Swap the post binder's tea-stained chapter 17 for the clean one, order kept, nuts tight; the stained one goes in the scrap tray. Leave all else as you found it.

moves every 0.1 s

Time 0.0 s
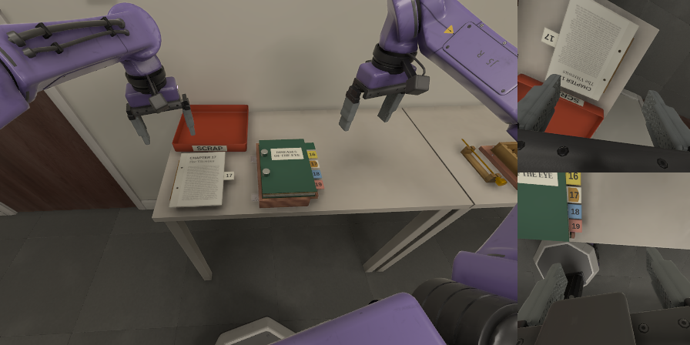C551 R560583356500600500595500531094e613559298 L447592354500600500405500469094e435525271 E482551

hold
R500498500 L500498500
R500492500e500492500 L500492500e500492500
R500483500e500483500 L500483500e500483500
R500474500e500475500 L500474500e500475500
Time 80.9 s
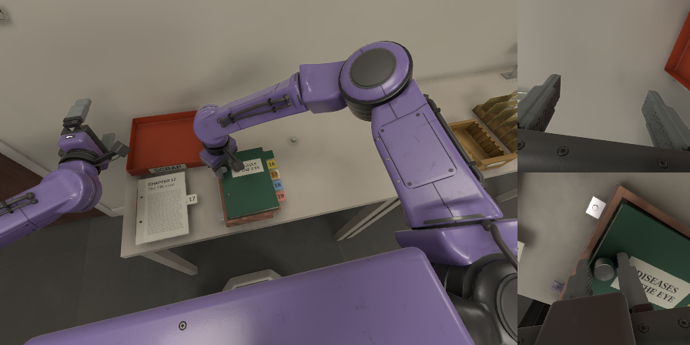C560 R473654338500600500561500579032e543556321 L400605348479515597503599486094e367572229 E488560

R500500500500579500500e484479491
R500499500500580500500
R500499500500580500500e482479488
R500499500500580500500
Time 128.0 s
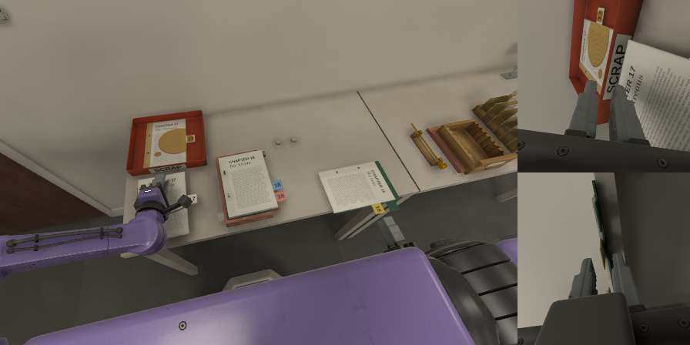C560 R596669306477500597500600500022e629588264 L428650327482541589507591460018e373581253 E488560

L508496434518498503500e496524479
L508496433518498503500
L508497433518498503500
L508498434518499503500
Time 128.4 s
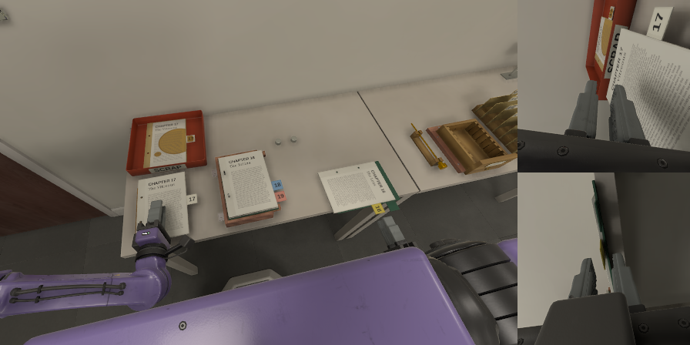C560 R596669306477500597500600500022e629588264 L430649306479523595504597478018e372589246 E488560

L508502435518499503500
L508509441517499503500
L507521451514499503500
L506530465511499502500
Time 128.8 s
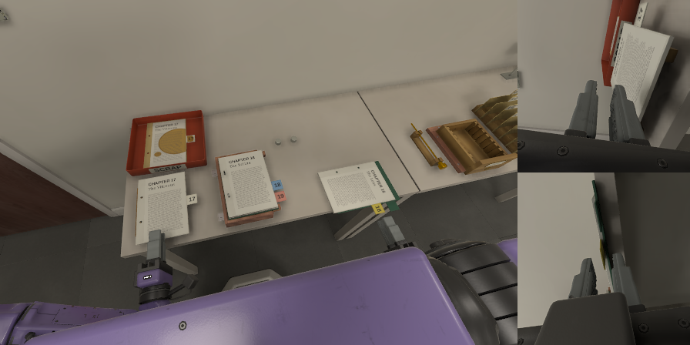C560 R596669306477500597500600500022e629588264 L432651290478506597502600494018e375600241 E488560

L504536479
L502534489504500501500
L501527495
L500517498
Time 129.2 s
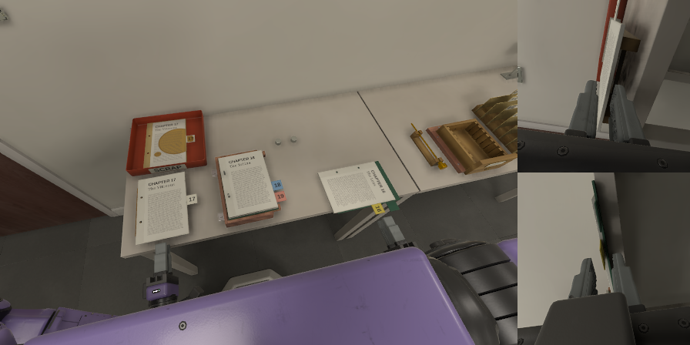C560 R596669306477500597500600500022e629588264 L433661284478500597500600500018e380610240 E488560

L500509500
hold
hold
L500500500
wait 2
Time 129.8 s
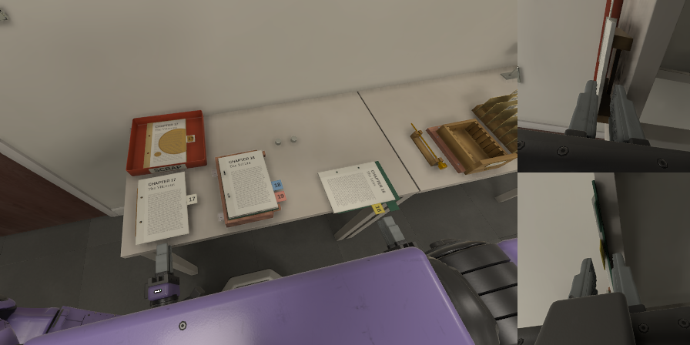C560 R596669306477500597500600500022e629588264 L433664284478500597500600500018e381611240 E488560

L499500502
L499500506
L498500512
L497499516
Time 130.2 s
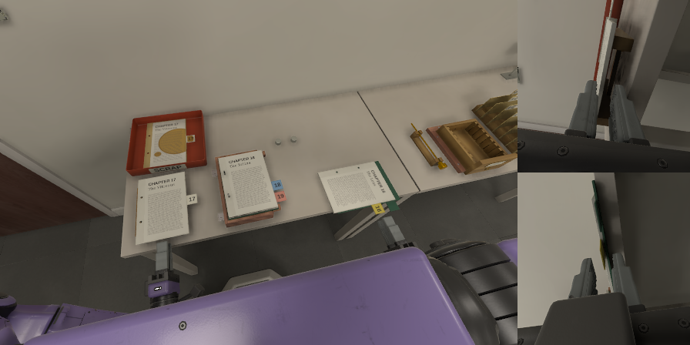C560 R596669306477500597500600500022e629588264 L433664286478500597500600500018e381611241 E488560

L496499519
L495499519
L496500517
L497500512
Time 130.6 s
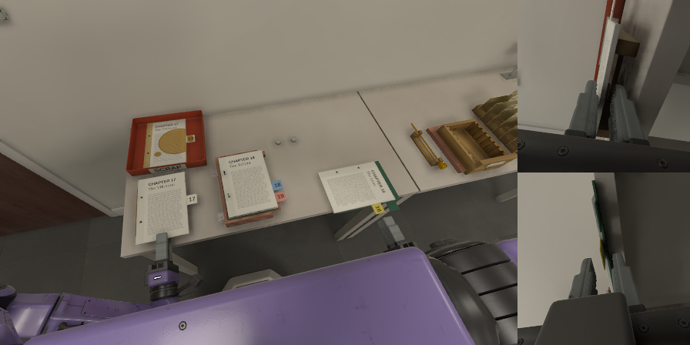C560 R596669306477500597500600500022e629588264 L432664292478500597500600500018e381609245 E488560

L499500507
L499500503
hold
hold
L500500500500500500482
